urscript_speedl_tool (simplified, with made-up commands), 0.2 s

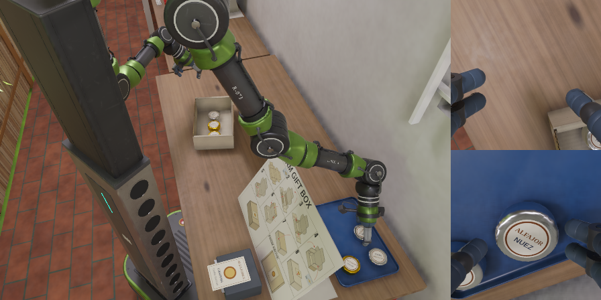R 414 1015 538, 15 99 -3, 16 1 99, 67, tips 0 -43 146, 12 41 147, -12 42 147. L -201 888 1269, 6 93 35, 95 6 -31, 69, tips 0 44 145, 12 -43 147, -12 -42 147. Base. Camera 1052, -3 74 67, 100 4 0

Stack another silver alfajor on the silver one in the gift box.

right: speedl(in_tool([0.004, -0.002, 0.021, -0.03, 0.01, 0.00]), a=5)
right: rq_move(118)
right: set_thumb([0.000, 0.000, 0.000])
right: set_index([0.000, 0.000, 0.000])
right: set_middle([0.000, 0.000, 0.000])
left: speedl(in_tool([0.000, 0.000, 0.000, 0.00, 0.00, 0.00]), a=5)
left: rq_move(113)
left: set_thumb([0.000, 0.000, 0.000])
left: set_index([0.000, 0.000, 0.000])
left: set_middle([0.000, 0.000, 0.000])
set_base([0.000, 0.000, 0.00])
